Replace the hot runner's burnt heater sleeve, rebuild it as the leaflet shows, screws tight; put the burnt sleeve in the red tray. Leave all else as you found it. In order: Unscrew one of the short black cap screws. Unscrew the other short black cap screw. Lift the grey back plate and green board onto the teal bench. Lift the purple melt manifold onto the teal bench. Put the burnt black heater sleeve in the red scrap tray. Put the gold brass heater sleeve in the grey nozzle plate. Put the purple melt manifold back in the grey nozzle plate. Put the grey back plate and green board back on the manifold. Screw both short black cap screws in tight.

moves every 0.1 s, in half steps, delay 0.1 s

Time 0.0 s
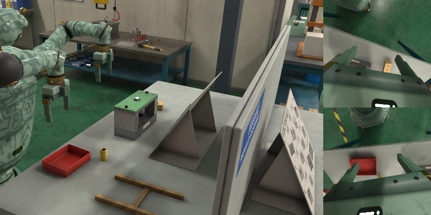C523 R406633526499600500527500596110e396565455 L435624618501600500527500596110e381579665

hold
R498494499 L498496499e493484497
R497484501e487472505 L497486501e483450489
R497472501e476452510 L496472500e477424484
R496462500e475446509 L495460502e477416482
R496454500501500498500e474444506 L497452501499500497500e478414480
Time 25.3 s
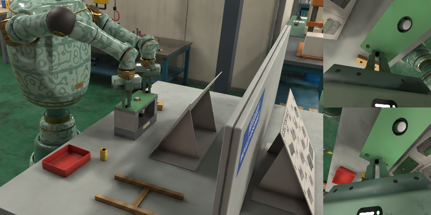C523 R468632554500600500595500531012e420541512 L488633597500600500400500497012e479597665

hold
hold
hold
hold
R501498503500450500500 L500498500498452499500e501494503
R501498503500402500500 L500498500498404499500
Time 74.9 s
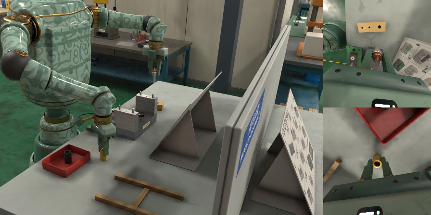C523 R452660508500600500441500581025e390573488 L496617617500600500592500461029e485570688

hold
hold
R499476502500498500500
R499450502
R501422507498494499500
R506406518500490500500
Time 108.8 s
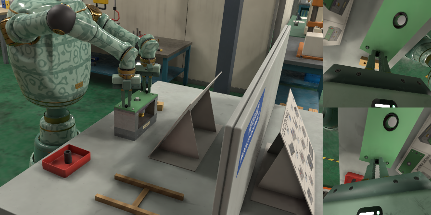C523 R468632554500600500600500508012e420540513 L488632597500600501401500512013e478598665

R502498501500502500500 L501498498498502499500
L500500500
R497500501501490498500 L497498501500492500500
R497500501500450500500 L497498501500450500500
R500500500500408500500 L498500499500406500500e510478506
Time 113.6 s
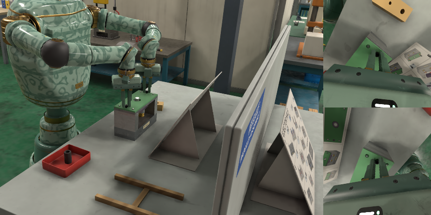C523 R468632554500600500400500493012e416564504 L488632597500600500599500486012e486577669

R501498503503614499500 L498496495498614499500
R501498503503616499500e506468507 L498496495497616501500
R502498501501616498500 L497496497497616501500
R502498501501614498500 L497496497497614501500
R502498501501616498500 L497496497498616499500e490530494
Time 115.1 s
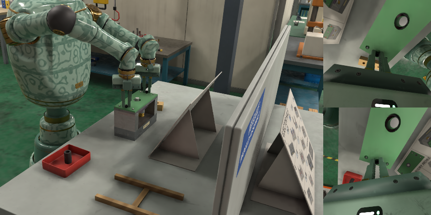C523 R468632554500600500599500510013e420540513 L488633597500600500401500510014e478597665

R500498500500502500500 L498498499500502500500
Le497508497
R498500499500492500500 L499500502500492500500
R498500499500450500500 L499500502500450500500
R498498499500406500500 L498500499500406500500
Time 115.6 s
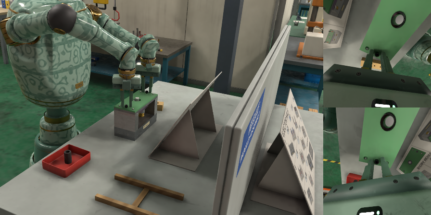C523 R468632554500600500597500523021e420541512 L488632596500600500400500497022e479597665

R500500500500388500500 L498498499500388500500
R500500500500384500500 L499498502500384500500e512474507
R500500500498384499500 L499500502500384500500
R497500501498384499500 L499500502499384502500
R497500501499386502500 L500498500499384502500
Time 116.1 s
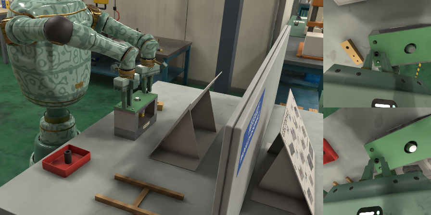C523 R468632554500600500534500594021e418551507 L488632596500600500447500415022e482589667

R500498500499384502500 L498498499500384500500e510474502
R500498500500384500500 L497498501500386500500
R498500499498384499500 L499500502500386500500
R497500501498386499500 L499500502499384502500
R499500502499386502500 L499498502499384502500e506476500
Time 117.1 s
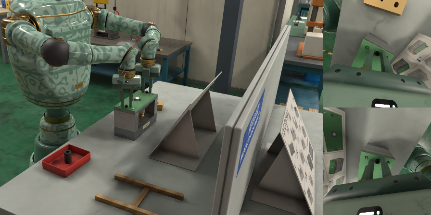C523 R468632554500600500409500459021e416567504 L488632596500600500598500521022e487573668

R500498500500386500500 L500500500500386500500
R500500500500386500500 L500500500500386500500
R499500502500384500500 L497498501500384500500
R499500502499384502500 L497498501500384500500
R497500501497384501500 L499498502500384500500
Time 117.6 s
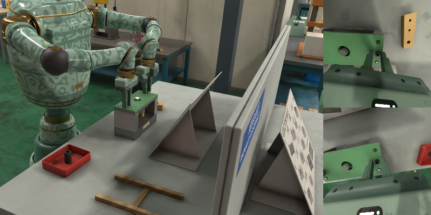C523 R468632554500600500485500401021e415574504 L488632596500600501535499594022e487566667

R497500501500384500500 L500498500500384500500
R500500500500392500479 L500500500500392500478
R500500500500428500500 L499500502500428500500e500490500
R500498500500468500500 L499498502498468499500
R500498500500490500500 L500498500498490499500
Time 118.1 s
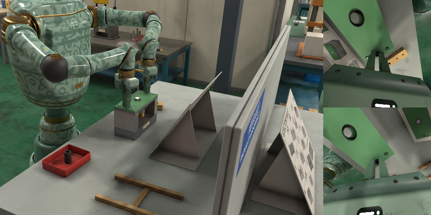C523 R468632554500600500568500426012e414579505 L488632596500600500449500586012e487561667

hold
hold
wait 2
R500498500500550500500 L500498500500550500500
R500500500500598500500 L500498500500598500500
R500500500501614498500 L500498500500614500500
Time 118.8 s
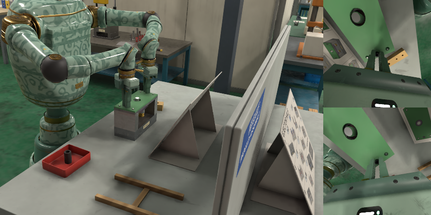C523 R468632554500600500547500412012e414577505 L488632596500600500472500596012e487564667

R500498500501616498500 L500498500500616500500
R500498500500616500500 L499498497498614499500
R500498500500616500500 L499498497498616499500
R500498500501616498500 L499498497500616500500
R500498500501616498500 L499498497500616500500e496532500
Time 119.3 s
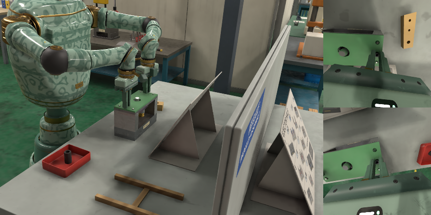C523 R468632554500600500442500418012e415570504 L488632597500600500573500568012e487571668

R500498500500616500500 L499498497499616502500
R500498500500616500500 L499498497499616502500
R500498500501614498500 L499498497498616499500
R502498501501614498500 L498496495498616499500
R502498501501616498500 L498496495498616499500
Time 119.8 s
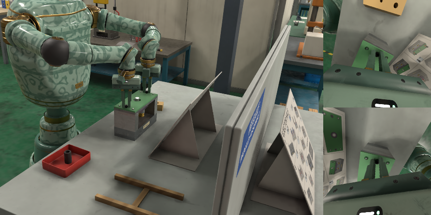C523 R468632554500600500401500515012e416563505 L488632597500600501594500465012e486578669

R502498501501616498500 L498496495497616501500e493532497
R502498501501616498500 L497496497499616502500
R502498501501616498500 L497496497498616499500
R502498501501616498500e508464512 L497496497498618499500
R502498501501616498500 L497496497499616502500
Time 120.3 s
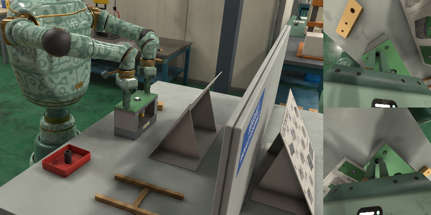C523 R468632554500600500470500595012e418554506 L489633597500600500511500401012e484586668

R502498501501616498500 L497496497499616502500
R502498501501616498500 L497496497498616499500e488532493
R502498501501616498500 L497496497498616499500
R502498501499616497500 L497496497500616500500
R502498501499614497500 L499496497500616500500e487528490
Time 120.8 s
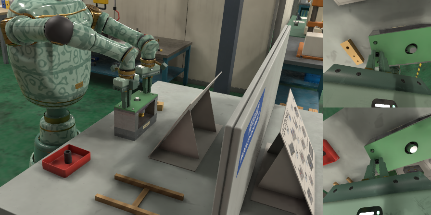C523 R468632554499600500572500569012e419546510 L488633597500600501416500446012e481593666

R502498501501608498500 L499496497498610499500
R502498501501574498500 L499496497497574501500
R502498501501536498510 L499496497500536500510
R502498501501512498509 L501496498500514500500
hold
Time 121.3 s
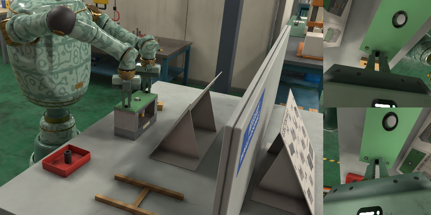C523 R468632554500600500600500507021e420541513 L488632596500600500401500514022e479597665

R499498502500500500500
R497498501500492500500 L497498501500490500500
R498500499500450500500 L497498501500450500500
R498500499498406499500 L498500499500406500500e508482508
R500500500498388499500 L498500499500388500500
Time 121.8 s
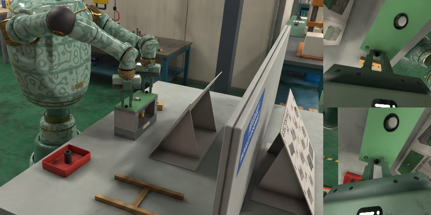C523 R468632554500600500591500542021e419544511 L488632596500600500403500477022e480595666

R499500502499384502500 L497500501500384500500
R500500500499384502500 L499498502500384500500
R500500500500384500500 L499498502500384500500e510476506
R498500499500386500500 L499498502500384500500
R497500501497384501500 L498500499500384500500
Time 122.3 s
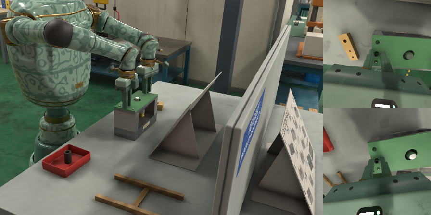C523 R468632554500600501513499599021e418553507 L488632596500600500467500405022e483587668

R497498501498384499500 L500498500500386500500
R500498500500384500500 L499498502499384502500
R500500500499384502500 L497498501499382502500e507480505
R499500502499384502500 L497500501500384500500
R499500502500384500500 L499500502500386500500
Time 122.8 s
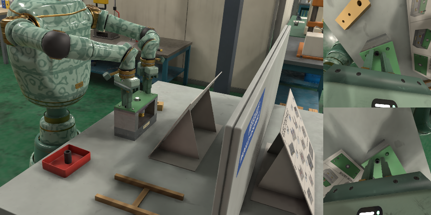C523 R468632554500600500417500555021e417561505 L488632596500600500570500429022e485580669

R498500499500384500500 L500498500500384500500
R498500499498386499500 L498498499502384501500
R500498500498386499500 L498500499502386501500
R500498500500384500500 L499500502500384500500e503480499
R500500500500384500500 L499498502500384500500
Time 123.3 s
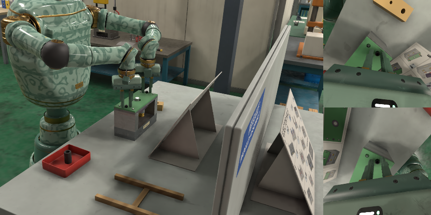C523 R468632554500600500413500450021e415569504 L488633596500600501595500531022e487572668

R497500501500384500500 L497498501500384500500
R497500501500384500500 L498498499500384500500
R500500500500384500500 L500498500500384500500
R500500500498384499500 L499500502500384500500
R499498502498384499500 L499500502500384500500
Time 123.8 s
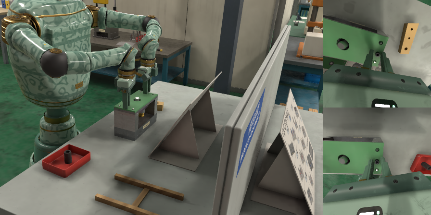C523 R468632554500600500507500400021e414576504 L488632596500600501514499599022e487564667

R499498502499392502479 L499498502500392500478e500480500
R499500502499428502500 L499498502500428500500
R500500500500468500500 L499500502500468500500
R500500500500490500500 L500500500500490500500
hold
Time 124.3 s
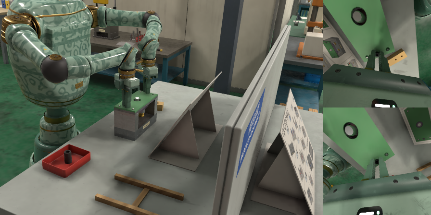C523 R468632554500600500568500427012e414580505 L488632596500600500448500585012e487561667

hold
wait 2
R500500500501550498500 L500500500500550500500
R500500500501598498500 L500500500498598499500
R500500500500614500500 L500500500498614499500
R500500500500616500500 L500500500500616500500
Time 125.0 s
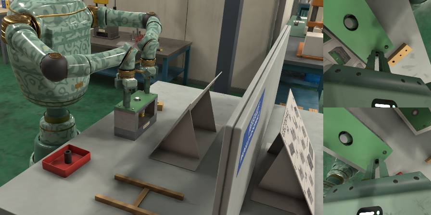C523 R468632554500600500527500404012e414576505 L488632596500600500493500600012e487565668

R500500500500614500500 L499498497500616500500
R500500500500616500500 L499498497500616500500
R500500500501616498500 L499498497500616500500
R500500500501614498500 L499498497498616499500
R500500500500616500500 L499498497497616501500e496536500
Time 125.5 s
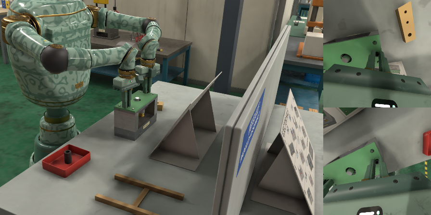C523 R468632554500600500419500441012e415569504 L488633597500600500591500541012e487572668

R499500502500616500500 L499498497499616502500
R499500502501614498500 L497498497500614500500
R501500503501616498500 L498498495498616499500
R502500501500616500500 L498498495497616501500
R502500501501616498500 L498498495497616501500
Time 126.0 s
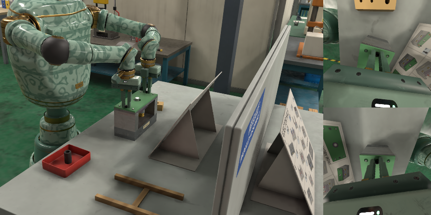C523 R468632554500600500412500547012e417561505 L488633597500600501577500436012e485580668

R502500501501614498500e504464506 L497498497497616501500
R502500501501614498500 L497498497498616499500
R502500501501616498500 L497498497498616499500e490532494
R502500501501616498500 L497498497499616502500
R502500501501616498500 L497496497499616502500
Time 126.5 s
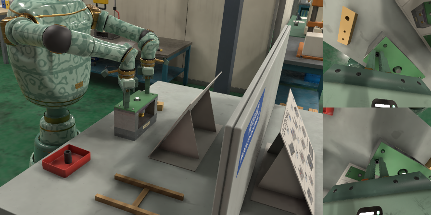C523 R468632554500600500491500600012e418553507 L489633597500600500488500401012e483587668

R502500501501616498500 L497496497500616500500
R502500501501614498500 L497496497498614499500e488532493
R502500501501614498500 L497496497498616499500
R502500501501616498500 L499496497500616500500
R502498501499608497500 L499496497500608500500
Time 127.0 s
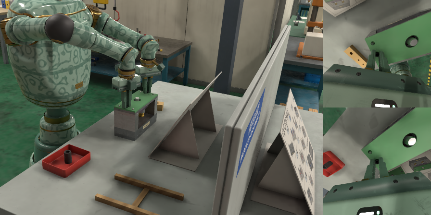C523 R468633554499600500591500542012e420544511 L488633597500600501403500477012e480595666

R502498501499574497500 L499496497497574501500e488522493
R502498501501536498510 L499496497497536501510
R502498501501514498509 L499496497500514500500
hold
hold
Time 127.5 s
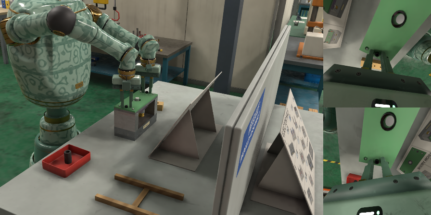C523 R468632554500600500600500506021e420541513 L488633596500600501401500514022e478598665

R498500499500490500500 L499500502498492499500
R498500499499450502500 L499500502498450499500
R499500502499406502500 L498498499500406500500
R500500500500388500500 L498498499499388502500e513474505
R498498499500384500500 L499500502499384502500
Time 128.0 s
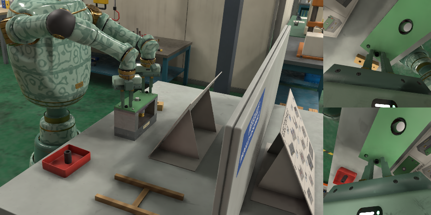C523 R468633554500600500585500552021e419547510 L488633596500600500406500466022e480594666

R498498499500384500500 L499500502500384500500
R499500502498386499500 L499498502500384500500
R500500500498384499500 L497498501499384502500e509476504
R500500500499384502500 L498500499499386502500
R498500499499384502500 L500500500500384500500
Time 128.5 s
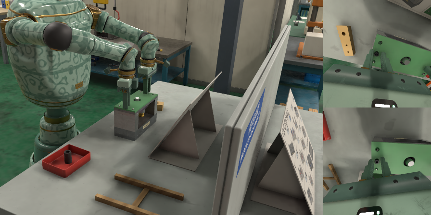C523 R468632554500600500490500600021e418555506 L488633596500600500489500401022e483586668

R497500501500386500500 L499498502502384501500
R499500502500384500500 L497498501501384503500e506476500
R500500500498382499500 L499500502500384500500
R500500500498384499500 L499500502500384500500
R497500501499384502500 L498498499500384500500
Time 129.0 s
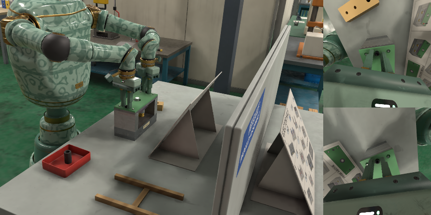C523 R468633554500600500406500535021e416563504 L488633596500600500584500446022e486578669

R498498499499386502500 L498498499500384500500
R500498500500384500500 L499500502500384500500
R499500502498384499500 L499500502500384500500e503480497
R499500502498384499500 L500498500499384502500
R499500502500384500500 L497498501499384502500
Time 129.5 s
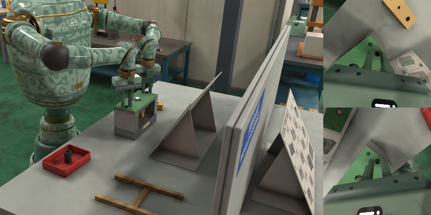C523 R468632554500600500427500432021e415571504 L488633596500600500586500552022e487571668

R500500500500384500500 L497498501500384500500
R498500499500384500500 L497498501500384500500
R498498499499384502500 L500498500500384500500
R499498502499386502500 L500500500500386500500
R499500502500392500479 L499500502500392500478e500480496
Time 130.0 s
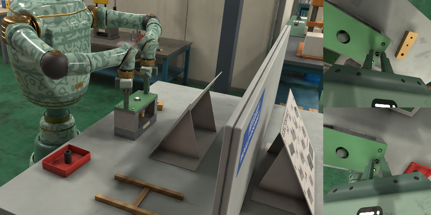C523 R468632554500600500529500404021e414578505 L488633596500600500491500600022e487563667

R500500500500428500500 L499498502500428500500
R500500500500468500500 L498498499500468500500
R500500500500490500500 L498498499500490500500
hold
hold
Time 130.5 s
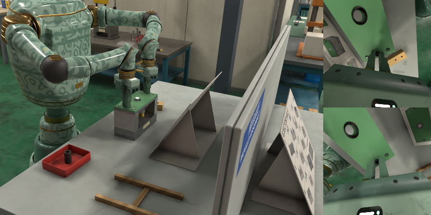C523 R468632554500600500568500427012e414580505 L488633596500600500448500585012e487561667

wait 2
R500500500501550498500 L498498499499548502500
R500500500501598498500 L498498499499598502500
R500500500500614500500 L498498499500616500500
R500500500500616500500 L498498499500616500500
R500500500499616497500 L498498499500618500500
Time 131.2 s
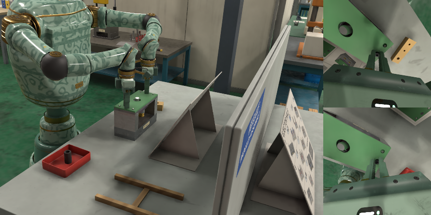C523 R468632554500600500505500400012e415575504 L488633597500600500515500599012e487567668

R500500500499614497500 L499498497499618502500
R500500500501616498500 L499498497499618502500
R500500500500616500500 L499498497498616499500e497534503
R499500502501616498500 L499498497498616499500
R499500502501616498500 L499498497500618500500
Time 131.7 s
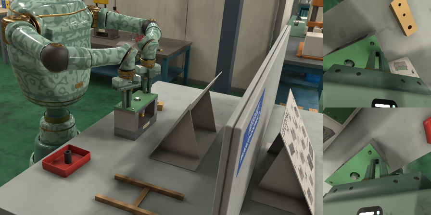C523 R468633554500600500413500451012e416568504 L488633597500600500595500531012e486574669

R499500502503616499500 L497498497500618500500
R501500503503616499500 L497496497497618501500
R501500503501616498500 L497496497497618501500
R501500503501614498500e506466507 L497496497497618501500e493532497
R502500501501614498500 L497496497500618500500
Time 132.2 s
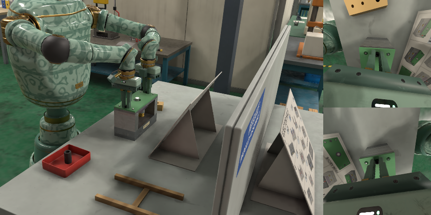C523 R468633554500600500424500565012e417560505 L488633597500600500561500421012e485582669

R502498501501616498500 L497496497500618500500
R502498501501616498500 L497496497499616502500
R502498501501614498500 L497496497499616502500
R502498501501614498500 L497496497497618501500e489532495
R502498501501616498500 L497496497497618501500
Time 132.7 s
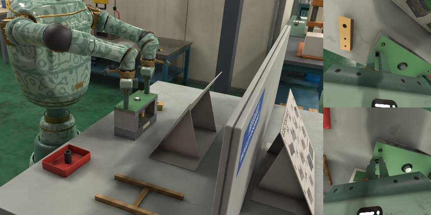C523 R468633554499600500514500599012e418552507 L488633597500600501467501406012e482589667

R502498501499616497500 L499496497498616499500
R502498501499610497500 L499496497498612499500
R499498502501574498500 L498496499500576500500e490522494
R498498504503536499500 L498496499500538500500
R498498504501514498500 L498496499500516500500
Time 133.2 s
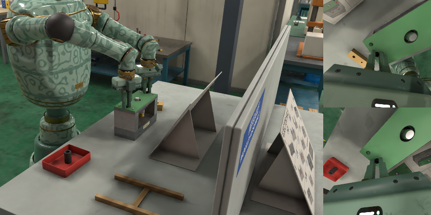C523 R468633553500600500586500550012e419546510 L488633596500600501405500468012e480595666

R501498503500504500500
hold
hold
hold
R501498503501540498500 L498496499498542499500
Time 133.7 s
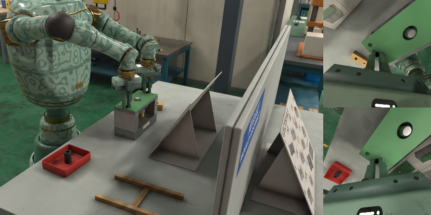C523 R468633553500600500588501548011e420545510 L488633596500600501405500469012e480595666

R501498503501576498500 L498496499498578499500
R500498504501562498500 L498496499499564502500
R500498504501532498500 L500498500499532502500
L500498500500514500500
R501498503500504500500
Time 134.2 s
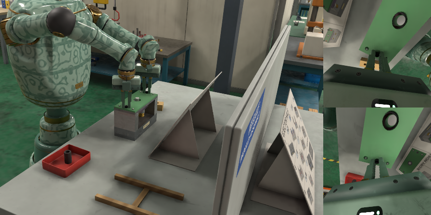C523 R468633553500600500600500508012e420542512 L488633596500600500401500513012e479598665

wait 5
L502496501
hold
hold
R501498503503498499515 L502496501500500500515
hold
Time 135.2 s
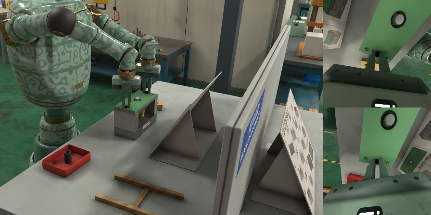C523 R468633553500600500600500507014e420542512 L488633596500600500401500513012e479598665

R499500502500500500500
L499500502
R498486499 L499490502
R498466499 L497470501
R491446496 L495450513
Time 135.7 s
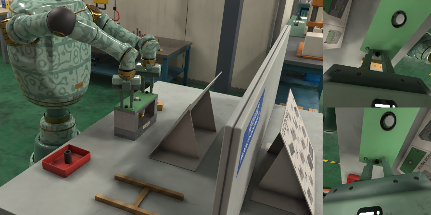C523 R468631554500600500600500507027e419540512 L489631596500600500401500513027e480595665

R474430489 L491438533
R459426483 L484432548
R445434475 L481434555
R444448472 L482446553502500501500e514440554
R450464475 L485460546
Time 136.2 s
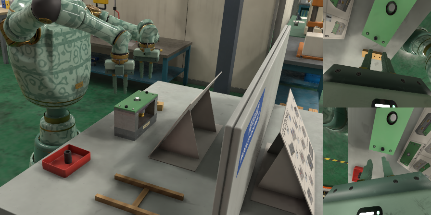C523 R458613549501600500600499507027e405528505 L485614607500600499401501513027e485579677

R464484483 L490480535
R480506491 L493500521
R491514496 L498510510
hold
hold
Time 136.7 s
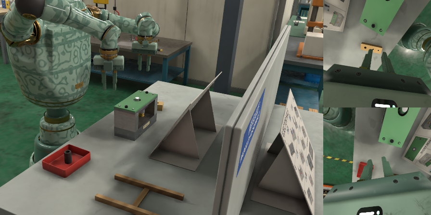C523 R452612546500600500600500507027e401528502 L484612613500600500401500513027e485577682

hold
hold
hold
L498500499
hold
hold
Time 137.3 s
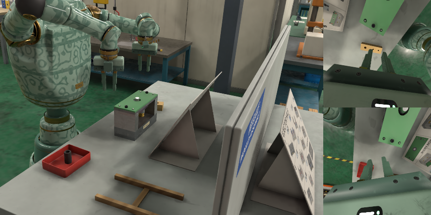C523 R452612546500600500600500507027e401528502 L483612613500600500401500513027e485577682

hold
hold
hold
hold
hold
